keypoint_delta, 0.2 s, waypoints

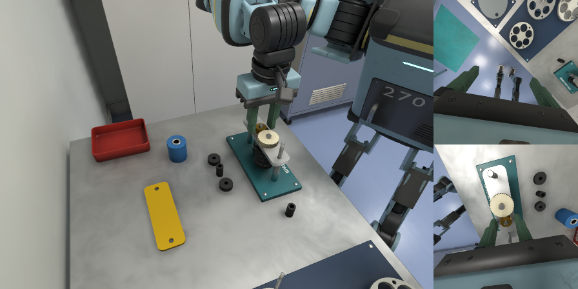R 99 391 451, 0 100 -1, -93 0 -36, 37. L 366 274 159, 0 100 0, -78 0 63, 110. Base. Camera 491, 0 71 71, 100 -1 0

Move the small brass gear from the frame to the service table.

R500502500500500500500500500 L500500500 B500500500
